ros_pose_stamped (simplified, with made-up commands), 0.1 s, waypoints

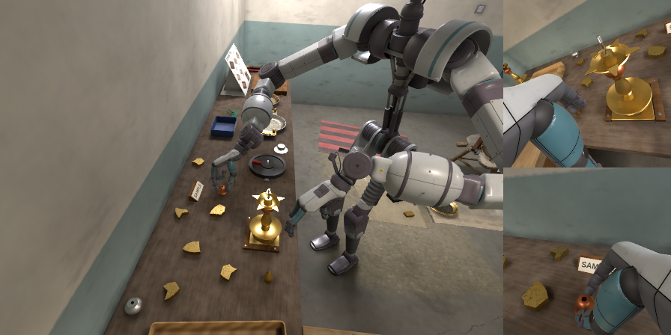R 764 -86 38, 26 52 -81, 89 -45 0, 12, tips 21 34 153, 23 79 155, 9 54 80. L 605 300 143, 0 0 -100, -100 0 0, 119, tips 22 14 152, 30 -130 154, 6 -130 154. Base. Camera 1062 763 839, -36 -70 -61, -90 43 4
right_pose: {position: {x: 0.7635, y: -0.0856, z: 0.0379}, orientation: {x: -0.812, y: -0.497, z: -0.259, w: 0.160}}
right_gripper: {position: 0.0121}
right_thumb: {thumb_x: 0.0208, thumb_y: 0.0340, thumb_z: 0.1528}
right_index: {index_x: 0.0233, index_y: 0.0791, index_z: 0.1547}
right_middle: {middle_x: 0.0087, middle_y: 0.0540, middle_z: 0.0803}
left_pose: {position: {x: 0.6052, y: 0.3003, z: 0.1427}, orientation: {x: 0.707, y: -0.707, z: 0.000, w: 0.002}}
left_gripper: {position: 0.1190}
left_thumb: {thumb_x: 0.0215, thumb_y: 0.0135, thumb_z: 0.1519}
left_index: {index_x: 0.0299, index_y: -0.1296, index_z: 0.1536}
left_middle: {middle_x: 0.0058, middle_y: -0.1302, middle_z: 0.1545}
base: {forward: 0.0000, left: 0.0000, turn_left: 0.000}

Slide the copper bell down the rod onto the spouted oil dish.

right_pose: {position: {x: 0.7611, y: -0.0801, z: 0.0859}, orientation: {x: -0.814, y: -0.495, z: -0.260, w: 0.160}}
right_gripper: {position: 0.0000}
right_thumb: {thumb_x: 0.0236, thumb_y: 0.0532, thumb_z: 0.1469}
right_index: {index_x: 0.0265, index_y: 0.0591, index_z: 0.1478}
right_middle: {middle_x: 0.0087, middle_y: 0.0551, middle_z: 0.0787}
left_pose: {position: {x: 0.6048, y: 0.3004, z: 0.1429}, orientation: {x: 0.707, y: -0.707, z: 0.000, w: 0.000}}
base: {forward: 0.0003, left: 0.0002, turn_left: 0.000}
